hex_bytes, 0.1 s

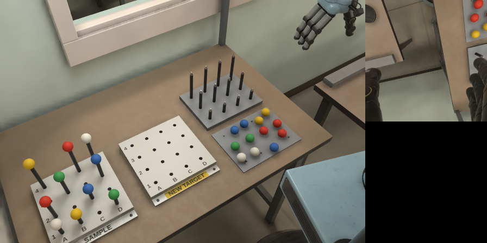R 484 680 963, 0 100 0, -97 0 -25, 152, tips 0 -92 176, 30 90 178, 0 90 178, -30 90 178. Base. Camera 1762, -1 76 65, 100 2 0

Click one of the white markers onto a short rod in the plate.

8008008008008008000008008008008008008008008008008008008006D48007FE
